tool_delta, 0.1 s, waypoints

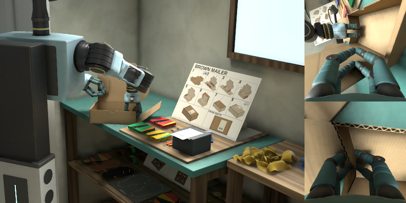R -87 694 2067, 2 100 1, -100 2 -2, 0, tips 19 -9 131, 19 4 129, -19 4 129, -19 -10 131. L -244 582 2129, 87 49 -7, -49 87 4, 0, tips 19 7 131, 19 -5 131, -19 -6 130, -19 6 131. Base. Camera 1561, 0 28 96, 100 -2 0

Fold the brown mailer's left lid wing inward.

R502504514498501499500t500523487i500472480m500473481r500534478 L481498507500499500500t500497499i500505497m500504499r500494497 B500500500
